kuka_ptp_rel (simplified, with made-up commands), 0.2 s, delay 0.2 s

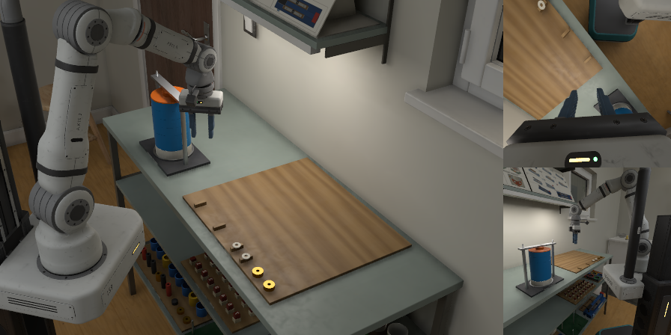R joints -63 12 111 1 56 -35, 263 406 228, -1 1 -100, -99 -14 1, 36. Torso joints 531. Base. Camera 764 -1030 1099, -20 81 -54, 97 25 0

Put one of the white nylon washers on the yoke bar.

PTP_REL {A1 3.44, A2 -0.31, A3 3.35, A4 -0.18, A5 -3.51, A6 4.75}
